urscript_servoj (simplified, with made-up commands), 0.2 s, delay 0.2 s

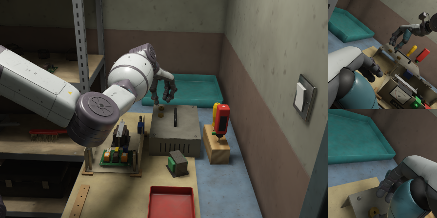R joints 61 36 -58 94 35 -69 44, 781 -136 949, 1 1 -100, 99 11 1, 34, tips 21 31 153, 34 85 155, 9 85 154. L joints -11 32 -14 130 54 -31 43, 417 44 936, 7 -92 -39, -100 -7 0, 105, tips 21 5 153, 30 -121 155, 6 -121 154. Torso joints 554. Base. Camera 76 -1203 1549, 50 74 -45, 84 -54 3
right: servoj([1.0695, 0.6338, -1.0069, 1.6450, 0.6072, -1.2097, 0.7626])
right: rq_move(182)
right: set_thumb([0.021, 0.031, 0.153])
right: set_index([0.034, 0.085, 0.155])
right: set_middle([0.009, 0.085, 0.154])
left: servoj([-0.1987, 0.5525, -0.2407, 2.2729, 0.9498, -0.5461, 0.7455])
left: rq_move(29)
left: set_thumb([0.021, 0.005, 0.153])
left: set_index([0.030, -0.121, 0.155])
left: set_middle([0.006, -0.121, 0.154])
set_torso([0.554])
set_base([0.000, 0.000, 0.0000])

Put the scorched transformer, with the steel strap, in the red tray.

right: servoj([1.0752, 0.6356, -1.0033, 1.6527, 0.6138, -1.2224, 0.7610])
right: rq_move(183)
right: set_thumb([0.021, 0.029, 0.154])
right: set_index([0.033, 0.088, 0.156])
right: set_middle([0.009, 0.083, 0.153])
set_base([0.000, 0.000, 0.0003])
